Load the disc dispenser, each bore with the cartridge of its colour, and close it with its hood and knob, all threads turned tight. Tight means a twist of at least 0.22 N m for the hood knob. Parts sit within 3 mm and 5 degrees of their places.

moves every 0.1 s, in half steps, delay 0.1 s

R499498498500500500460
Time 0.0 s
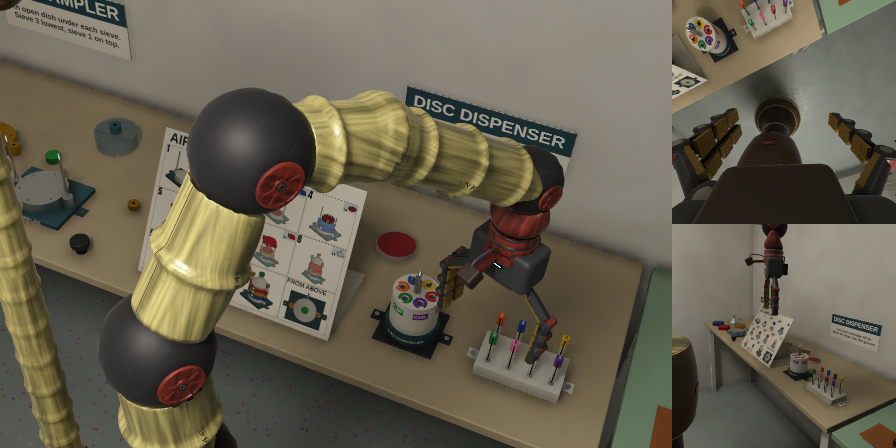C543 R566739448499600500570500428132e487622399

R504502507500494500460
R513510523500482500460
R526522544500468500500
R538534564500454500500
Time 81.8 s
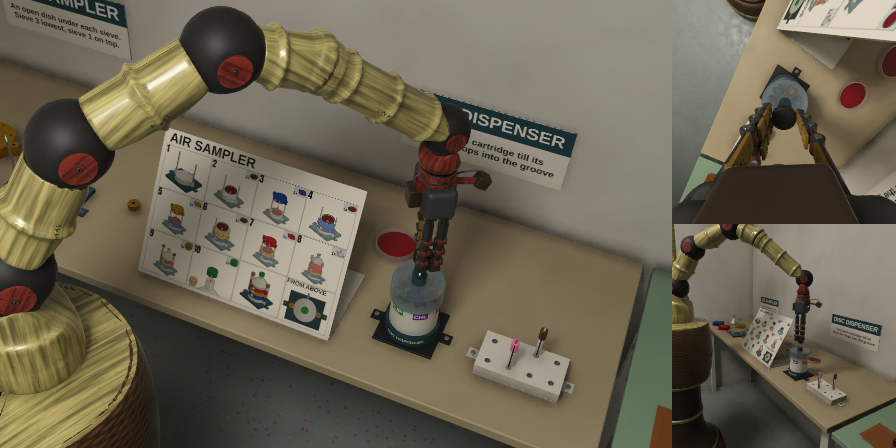C543 R554781525500600500482500598038e471656491

R498498501
hold
hold
hold
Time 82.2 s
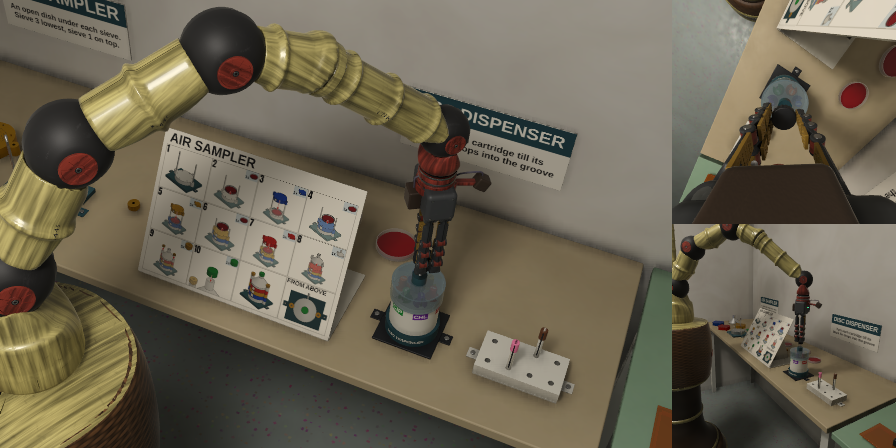C543 R554781525500600500482500598038e471656491

R494496500
R494496502
R494496502
hold
hold
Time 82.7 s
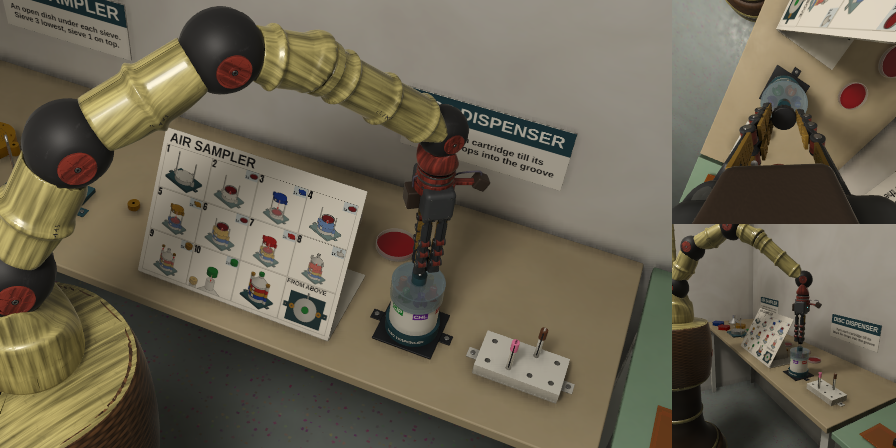C543 R554781526500600500482500598038e471656491

hold
R498502499
R496508501
R496510501
R498508501
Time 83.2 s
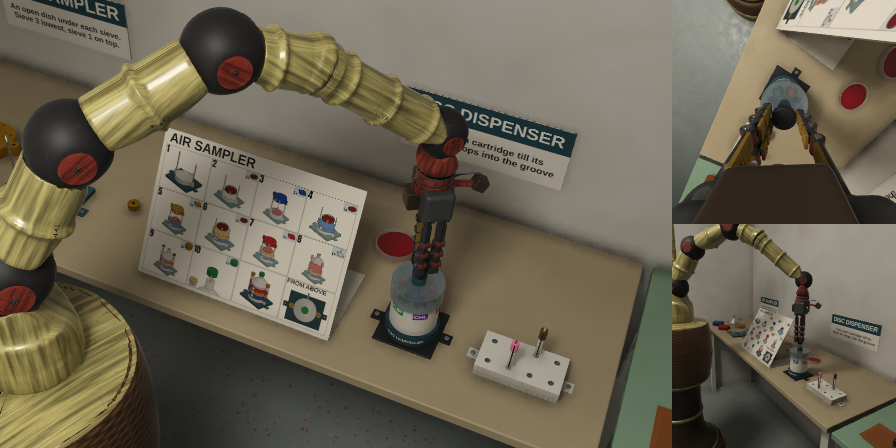C543 R553782526500600500482500598038e471657491

R498508499
R498508499
hold
hold
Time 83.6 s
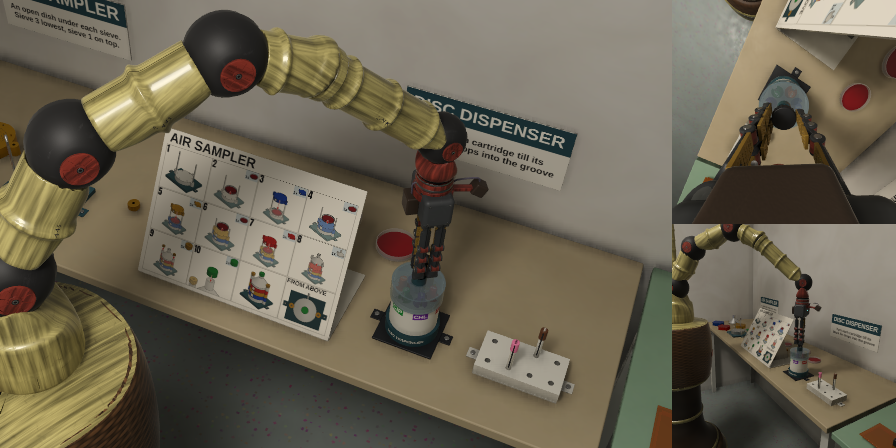C543 R554785526500600501482499598038e472658491

hold
R496496499500538500500
R496498499500578500500
R496498499500604500500
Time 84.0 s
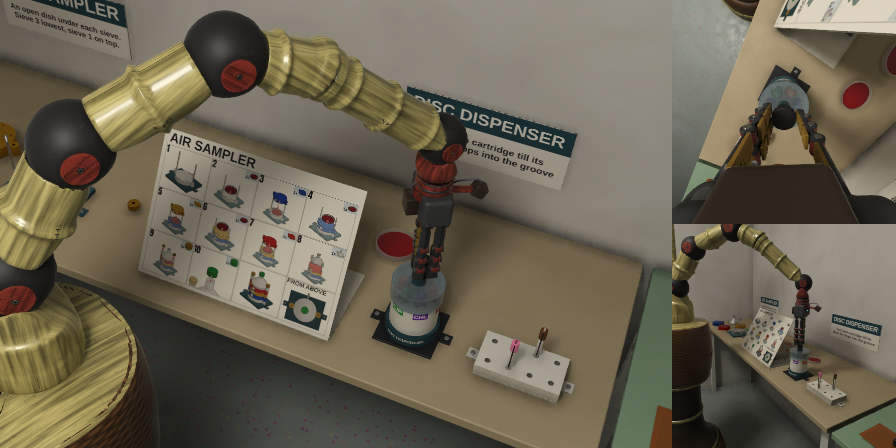C543 R554785526500600501492499600038e472658491

R496498499500616500500
R498498499501620502500
R498496499502620501500
R497496497502620499500
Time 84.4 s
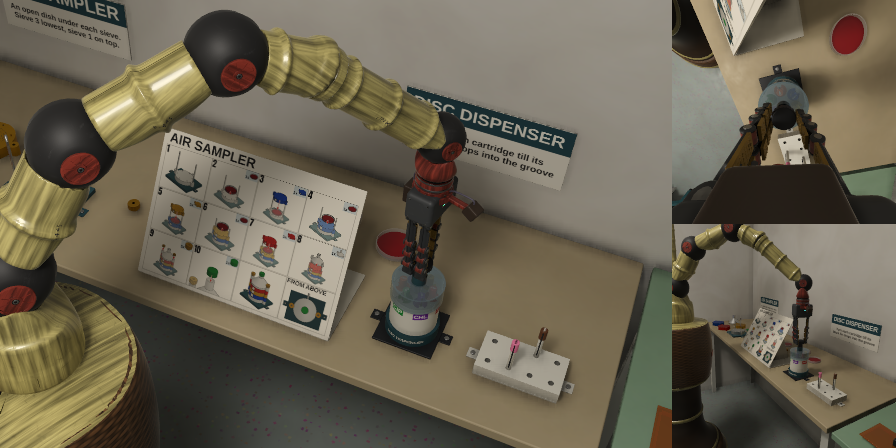C543 R554785526500600500566500575038e472658492

R495496497502620499500
R495496497502622499500
R495496497502622499500
R495496497502620499500
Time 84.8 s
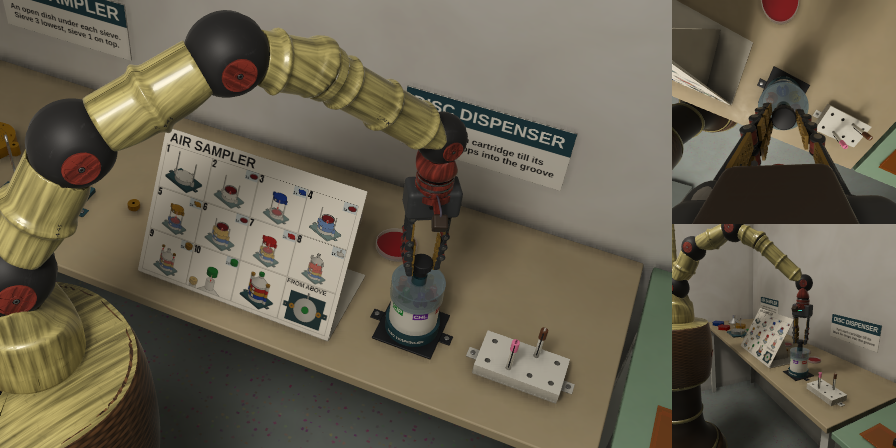C543 R554785526500600500600500498038e472658492

R495496497500620500500
R495498497501620502500
R495498497502620501500
R495498497502622501500
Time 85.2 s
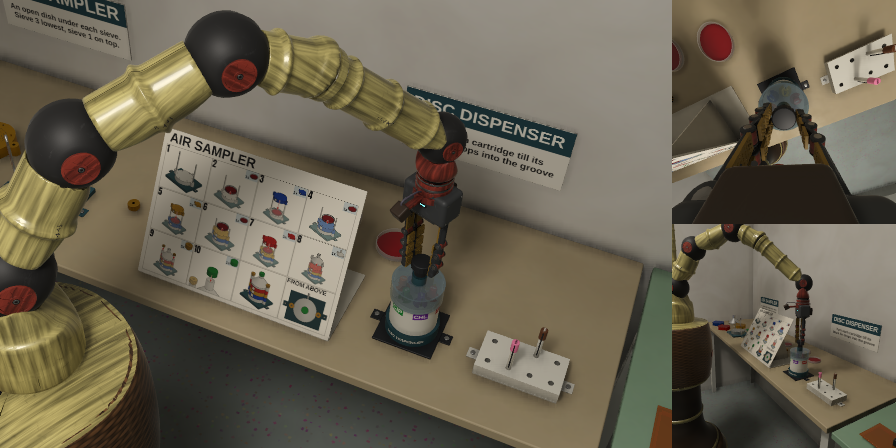C543 R554785526500600500563500422038e472658492

R493498498502622501500
R493498498502620501500
R493498498504620501500
R493498498504620501500
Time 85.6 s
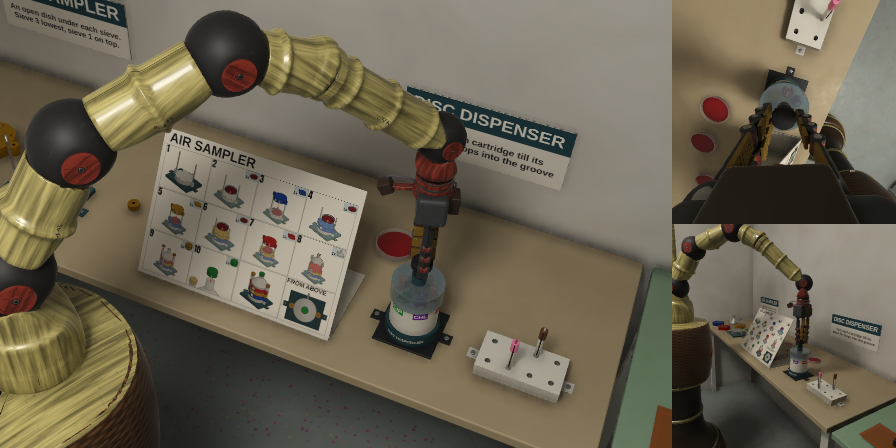C543 R554785526500600499480499402038e472658492

R493496498504620501500
R493496498504622499500
R494496500504622499500
R494496500502620499500
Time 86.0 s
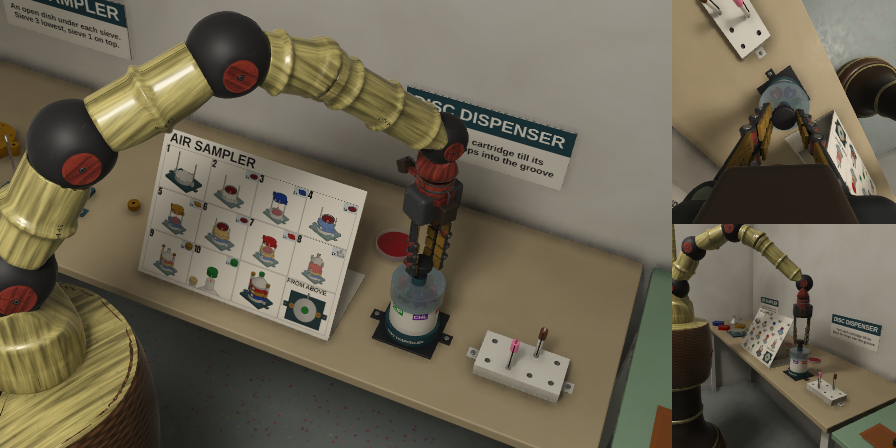C543 R554785526500600499412499452038e472658492

R494496500502620499500
R494496500502620499500
R494496500502618499500
R496496499502602499500
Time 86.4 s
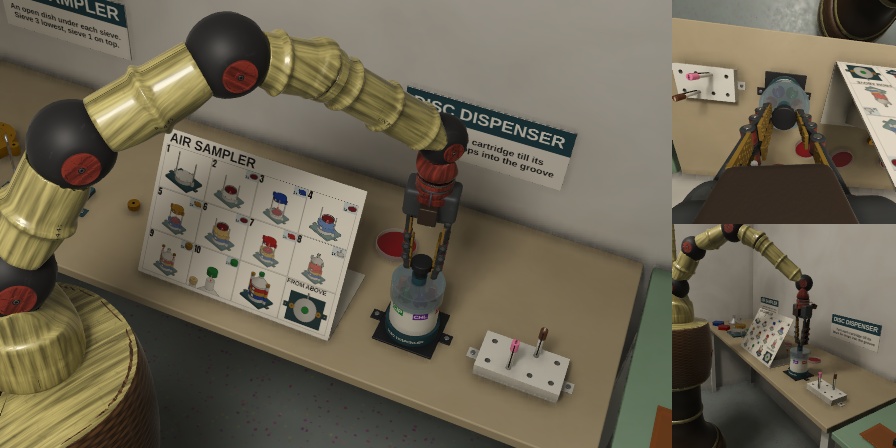C543 R554785526500600500407500536038e472658491

R496496499500580500500
R496496499500546500500
hold
hold
